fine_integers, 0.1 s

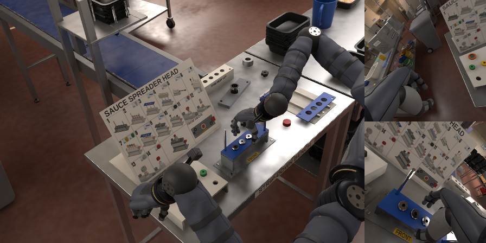R 468 -14 82, 2 -1 -100, 98 -20 2, 58, tips 14 9 124, 24 82 126, 6 82 126, -10 43 56, -22 42 51. L 460 499 248, 0 0 -100, -100 -9 0, 14, tips 15 -26 124, 15 -67 125, 6 -43 75, -10 -40 66, -21 -39 60. Base. Camera 6 916 1070, 47 -59 -66, -83 -55 -9
46819,-1432,8173,24223,19692,228,5804,1436,881,12434,2383,8167,12571,593,8204,12564,-1023,4266,5625,-2183,4179,5133,45988,49945,24824,23154,-21207,10,1385,1512,-2613,12405,1514,-6663,12500,634,-4332,7463,-985,-3991,6594,-2105,-3910,5954,0,0,0

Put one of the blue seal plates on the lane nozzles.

49367,-4202,10172,24214,19691,237,7305,1437,219,12434,2383,8995,12571,592,9110,12563,-1023,4116,6025,-2133,4029,5383,45963,49911,24860,23158,-21211,12,1379,1535,-2664,12380,1495,-6705,12505,629,-4326,7467,-991,-3984,6559,-2157,-3916,5929,-18,0,0
